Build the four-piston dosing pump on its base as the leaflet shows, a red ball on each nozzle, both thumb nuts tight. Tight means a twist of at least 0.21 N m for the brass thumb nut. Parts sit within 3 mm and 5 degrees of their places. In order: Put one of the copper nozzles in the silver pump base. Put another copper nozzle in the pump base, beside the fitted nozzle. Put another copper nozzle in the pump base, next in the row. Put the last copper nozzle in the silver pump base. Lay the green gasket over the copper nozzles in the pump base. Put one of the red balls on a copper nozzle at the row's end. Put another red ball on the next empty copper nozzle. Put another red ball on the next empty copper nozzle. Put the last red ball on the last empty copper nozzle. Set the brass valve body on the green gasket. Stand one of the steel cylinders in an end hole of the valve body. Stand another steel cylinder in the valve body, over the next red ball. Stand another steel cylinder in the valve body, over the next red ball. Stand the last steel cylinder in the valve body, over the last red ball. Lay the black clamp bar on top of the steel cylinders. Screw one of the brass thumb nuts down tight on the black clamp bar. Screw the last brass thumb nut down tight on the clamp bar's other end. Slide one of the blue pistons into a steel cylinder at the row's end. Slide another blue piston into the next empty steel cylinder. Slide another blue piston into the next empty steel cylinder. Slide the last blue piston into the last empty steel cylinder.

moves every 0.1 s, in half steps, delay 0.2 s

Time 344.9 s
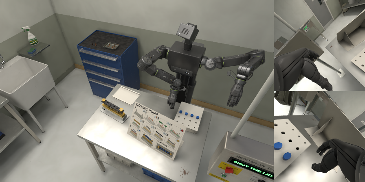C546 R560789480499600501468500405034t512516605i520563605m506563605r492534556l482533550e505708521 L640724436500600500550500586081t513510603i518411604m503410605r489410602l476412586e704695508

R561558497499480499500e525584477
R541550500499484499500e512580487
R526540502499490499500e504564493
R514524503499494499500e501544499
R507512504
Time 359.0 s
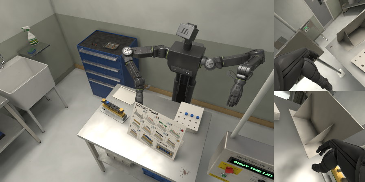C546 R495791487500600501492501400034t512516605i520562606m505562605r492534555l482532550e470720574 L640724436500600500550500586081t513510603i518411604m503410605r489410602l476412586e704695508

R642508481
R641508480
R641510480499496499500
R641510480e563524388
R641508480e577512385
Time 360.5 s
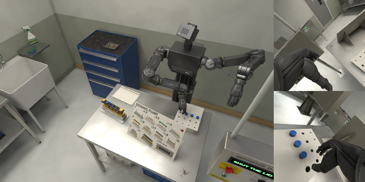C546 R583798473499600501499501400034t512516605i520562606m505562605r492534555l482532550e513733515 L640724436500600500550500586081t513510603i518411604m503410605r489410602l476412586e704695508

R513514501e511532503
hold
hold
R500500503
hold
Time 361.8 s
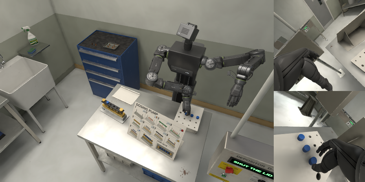C546 R590803472500600500499500400034t512516605i520562606m505562605r492534555l482532550e518742514 L640724436500600500550500586081t513510603i518411604m503410605r489410602l476412586e704695508

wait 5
R499508504
R500520506500498500500t501503500i500496500m500497500e503526506
R500526506t501509500i500490500m500492500e502536510
R500524506t501503500i500497500m500498500e500538511
R499516504t501509498i499496499m500496499r500500499e502534510
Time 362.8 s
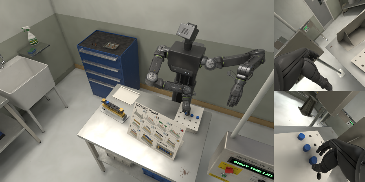C546 R590804472500600500500500400033t512516605i520562606m505562605r492534555l482532550e517744515 L640724436500600500550500586081t513510603i518411604m503410605r489410602l476412586e704695508

R499510504t499500500i499495500m500497500r500499500e502530510
Rt500499500m500495500
R499502501i500499500r500500501
Rt500503500i500498499m500499500
R500498503t501510498i500496499m500498499r500501499l500501499
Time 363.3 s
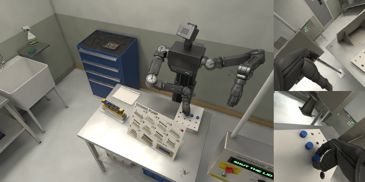C546 R590808473500600500500500400020t513521604i520554606m505555605r492533555l482532550e517750517 L640724436500600500550500586081t513510603i518411604m503410605r489410602l476412586e704695508

R500492503t501512497i499494498m500497498r500500497l501500498
R500480503i499493498
R500460503t501511497i499492497m500496498l501500498
R497440503r500500498l500500498e495454487
R489420503t501512497i499491498m500495499r500500498e490418482
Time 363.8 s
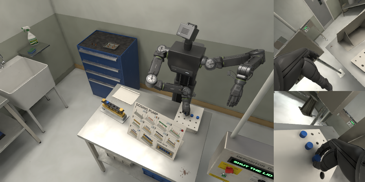C546 R590807473500600500500500400018t513523604i520553606m505553605r492534554l482533548e517750517 L640724436500600500550500586081t513510603i518411604m503410605r489410602l476412586e704695508

R473410505t502513497r500500498l500500498e478392485
R438422510t502515496i498491497m499494498r500500498e448390505
R401442516t503517495i498490496m499493497r500500498l500501498e419418533
R373464520r500500498e398444558
R358476522r500501498l500501498e387464578
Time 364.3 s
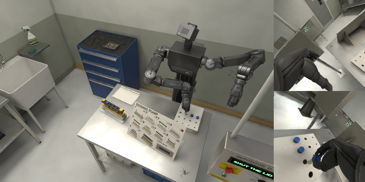C546 R586792473500600500500500400017t512523604i521552606m506553605r492533551l482533546e513735515 L640724436500600500550500586081t513510603i518411604m503410605r489410602l476412586e704695508

R352482522e389470590
R353484523
R356486523
R356488523r499501499l500501500
R355486522e425476616
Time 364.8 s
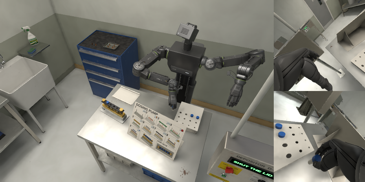C546 R558787476500600500500500400016t512523604i520552605m505552604r492534548l482534543e490726531 L640724436500600500550500586081t513510603i518411604m503410605r489410602l476412586e704695508

R355486522
R355486522
R356486523
R356486523
R356486523e477486597
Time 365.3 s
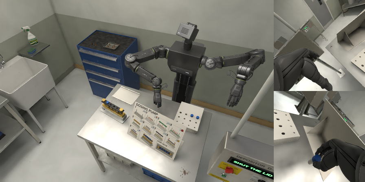C546 R528784480500600500501500400016t512523604i521552605m505552604r491535547l482535543e475722555 L640724436500600500550500586081t513510603i518411604m503410605r489410602l476412586e704695508

R356486523e485486585
R356484520
R356484520
R356486520
R358486522
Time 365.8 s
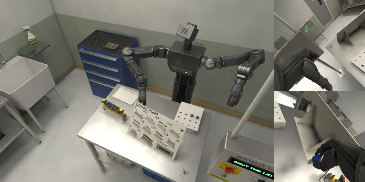C546 R502782484500600500501500400016t513523604i521552605m505552604r491535547l482535543e470720575 L640724436500600500550500586081t513510603i518411604m503410605r489410602l476412586e704695508

R356486523
R358486522
R358486522e500504511
R358486522499500501500e500502497
R358484522
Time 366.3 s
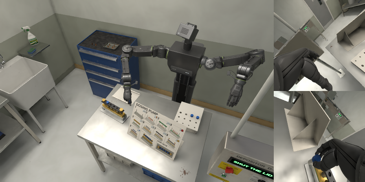C546 R469779488500600501500501400016t513523604i521552605m505552604r491535547l482535543e469721584 L640724436500600500550500586081t513510603i518411604m503410605r489410602l476412586e704695508

R363486522
R375492518
R399504516
R422516512t503518494i498489496m500495498r500501499
R451522508
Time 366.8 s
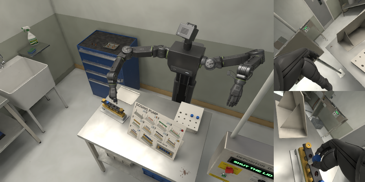C546 R442777492500600500500500400016t513523604i521552605m505552604r491535547l482535543e469723582 L640724436500600500550500586081t513510603i518411604m503410605r489410602l476412586e704695508

R470522505
hold
hold
hold
hold
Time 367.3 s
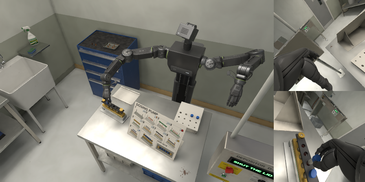C546 R428780494500600500500500400016t513524604i521552605m505552604r491536547l482535543e469726576 L640724436500600500550500586081t513510603i518411604m503410605r489410602l476412586e704695508

hold
hold
hold
R504498501
hold
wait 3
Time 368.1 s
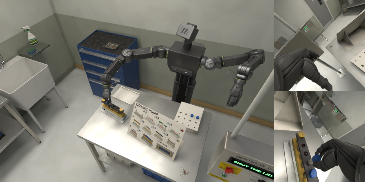C546 R428781493499600500500500400016t513524604i521552605m505552604r491536547l482535543e469726576 L640724436500600500550500586081t513510603i518411604m503410605r489410602l476412586e704695508

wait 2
R500500503501500496500
R500500503503500494500
R500502503503500494500
R500504503
R500506503t503517495i497488496
R501506501
R501508501
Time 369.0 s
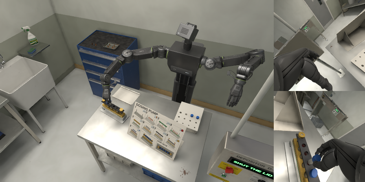C546 R428781494502600502500502400016t513524604i521552605m505552604r491536547l482535543e469727574 L640724436500600500550500586081t513510603i518411604m503410605r489410602l476412586e704695508

R501510501
R501514501
R501514501
hold
R503504503
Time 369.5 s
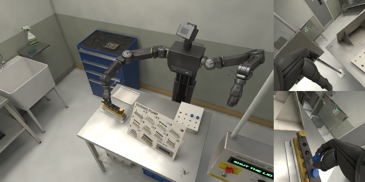C546 R428783494502600502500502400016t513523604i520552605m505552604r491536547l482535543e469728574 L640724436500600500550500586081t513510603i518411604m503410605r489410602l476412586e704695508

hold
hold
hold
R500506503
R500514503
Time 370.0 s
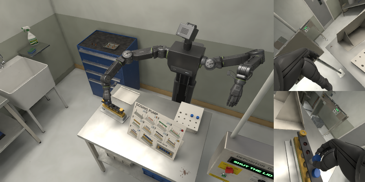C546 R428785494502600502500502400016t513523604i520552605m505552604r491536547l482535543e469728574 L640724436500600500550500586081t513510603i518411604m503410605r489410602l476412586e704695508

R501524501
R501530501
R501530501
R501524501t501513496i498491497m500497499
Rt500504499i499497499m500499500e501500493
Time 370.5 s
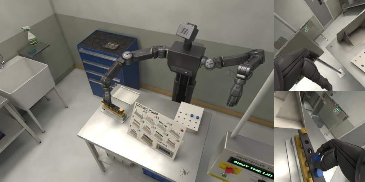C546 R428788494503600502500502400016t513523604i520552605m505552604r491536547l482535543e470730573 L640724436500600500550500586081t513510603i518411604m503410605r489410602l476412586e704695508

Rt500499500i500501500m500501500
Rt500499500m500501500
R503500503t501498500i500502500m500502500
Ri500502500m500503500
Rt500495500i500508500m500506500r500499501l500500501
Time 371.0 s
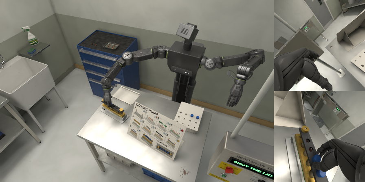C546 R428792494502600502500502400020t513521604i520554606m505554605r491536547l482535543e470731572 L640724436500600500550500586081t513510603i518411604m503410605r489410602l476412586e704695508

Rt500494500i500508500m500507500l500499503
Rt500496500r500498505
Rr500499504l501498505
Rm500502500
Rr500501503l500500502
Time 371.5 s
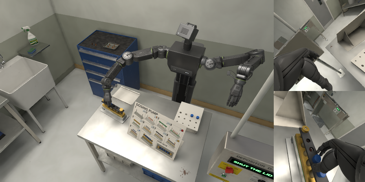C546 R428792494502600502500502400033t513516604i520562606m505561605r492534550l482534546e470731573 L640724436500600500550500586081t513510603i518411604m503410605r489410602l476412586e704695508

Rr500501503l500500502
Rr500500502
hold
Rr500499501
hold
R501494501
R501486501r500500501
R507474501
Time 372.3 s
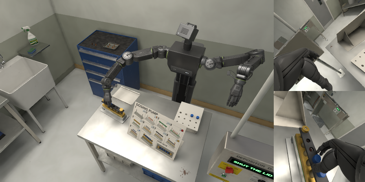C546 R428792494502600502500502400034t513516604i520563606m505563605r492534555l482533550e470731573 L640724436500600500550500586081t513510603i518411604m503410605r489410602l476412586e704695508

R517466502
R544468503500498500500
R578482502
R609494502500496500500
R632502501499494499500
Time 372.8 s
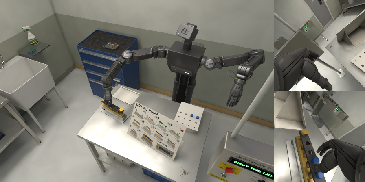C546 R430788494502600502500502400034t513516604i520563606m505563605r492534556l482533550e469728575 L640724436500600500550500586081t513510603i518411604m503410605r489410602l476412586e704695508

R643508501499494499500e498482542 Le498500496
R649510501499492499500
R651510501
R651510501499492499500
R651508501
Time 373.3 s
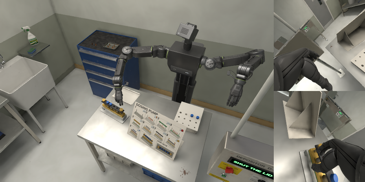C546 R456788493501600501504501400034t513516604i520563606m505563605r492534556l482533550e469724586 L640724436500600500550500586081t513510603i518411604m503410605r489410602l476412586e704695508

R650508499501494499500
R648510498501494499500e499496469
R648510495500492500500e500498453
R648510490499492499500
R648508487499492499500
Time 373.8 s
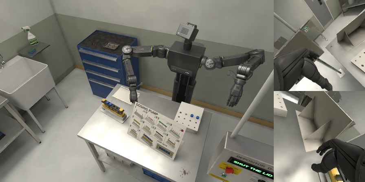C546 R487790493501600502508501400034t513516604i520563606m505563605r492534556l482533550e469723585 L640724436500600500550500586081t513510603i518411604m503410605r489410602l476412586e704695508

R647508482499494499500
R645510481499494499500
R645510478499494499500e526520389
R645508475499494499500
R644508471497494500500
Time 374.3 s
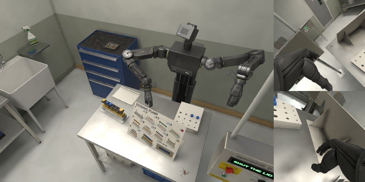C546 R517792490501600501513501401034t513516604i520563606m505563605r492534556l482533550e470726570 L640724436500600500550500586081t513510603i518411604m503410605r489410602l476412586e704695508

R644508468499494501500
R642508464497494500500
R642508461499494499500e583526378
R642508461499494499500e594526385
R642508461499494499500e604522392
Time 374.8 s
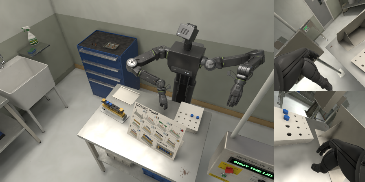C546 R547794483500600501517501401034t513516604i520563606m505563605r492534556l482533550e480731545 L640724436500600500550500586081t513510603i518411604m503410605r489410602l476412586e704695508

R641508460497494500500
R639508461497494500500
R635508463497492500500
R629510466
R612514469497494500500e602538457
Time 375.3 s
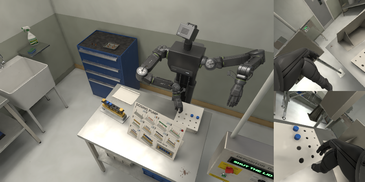C546 R576796474500600501521500402034t513516604i520563606m505563605r492534556l482533550e501736523 L640724436500600500550500586081t513510603i518411604m503410605r489410602l476412586e704695508

R589524477e584552475
R561528486499496499500e556558493
R537526494e537552502
R518520498e521538504
Re511522503
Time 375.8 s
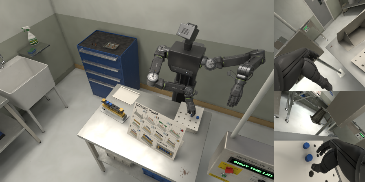C546 R598800468500600500524500403034t513516604i520563606m505563605r492534556l482533550e520745514 L640724436500600500550500586081t513510603i518411604m503410605r489410602l476412586e704695508

hold
hold
hold
hold
hold
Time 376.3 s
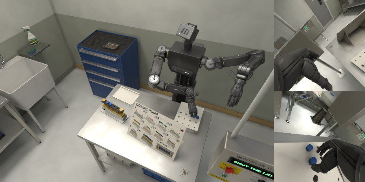C546 R601802467501600500525500403034t513516604i520563606m505563605r492534556l482533550e523750515 L640724436500600500550500586081t513510603i518411604m503410605r489410602l476412586e704695508

R496500504
hold
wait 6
R499510504500498503500e506520506
R500522506t500503500i500496500m500498500e507538513
R500528506t500508500i500491500m500492500e506544517
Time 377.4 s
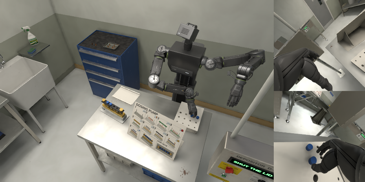C546 R600803467501600500525500403034t513516604i520563606m505563605r492534556l482533550e522750515 L640724436500600500550500586081t513510603i518411604m503410605r489410602l476412586e704695508

R499526504t499511500i500489500m500489500e507540515
R500518503i500494499e506532514
R500510503t500504500i500496499e506526511
Rt501503499i500496499m500500499e504518507
Rt502510497i499493499m500498499r500500498l500500498
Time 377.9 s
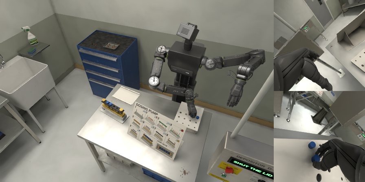C546 R600807467499600500526500403018t512523605i520554606m505554605r492534556l482533550e523757517 L640724436500600500550500586081t513510603i518411604m503410605r489410602l476412586e704695508

Rt502516494i498490497m500494497l501500498
Rt502517494r500500497
R499494501t502518494i498489496m500492497l501500498
R499482501i499489497m500493498r500500498
R499462501t503517495r500500498l500500498
